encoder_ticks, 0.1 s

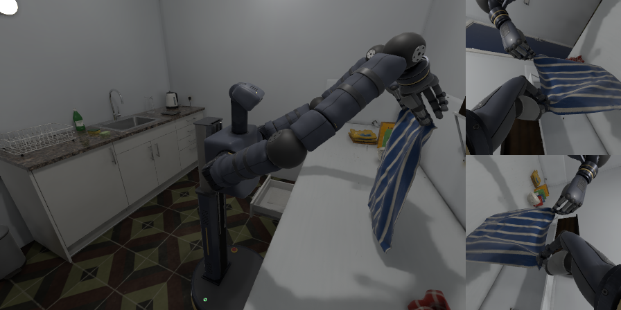R joints 124 22 -75 51 111 -80 -57, 630 -103 1377, 58 0 -81, 7 100 5, 0, tips 15 44 123, 21 47 125, 8 52 127, -13 47 121, -27 49 110. L joints 120 22 -62 51 101 -86 -58, 630 121 1377, 59 0 -81, -7 100 -5, 0, tips 15 -41 124, 22 -53 126, 3 -46 125, -12 -47 122, -28 -49 109. Torso joints 650. Base. Camera 417 -806 1525, -41 82 -41, 90 44 -1
3462,2304,1199,2632,3306,1137,1398,0,15,44,123,21,47,125,8,52,127,-13,47,121,-27,49,110,3408,2304,1338,2631,3196,1073,1393,0,15,-41,124,22,-53,126,3,-46,125,-12,-47,122,-28,-49,109,650,0,0,2048

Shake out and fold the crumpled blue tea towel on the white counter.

3463,2304,1199,2632,3306,1138,1398,0,20,79,102,18,26,114,5,39,119,-13,48,121,-27,50,110,3408,2304,1338,2632,3196,1073,1393,0,21,-80,102,18,-26,113,5,-37,119,-12,-47,122,-28,-50,109,650,0,0,2048
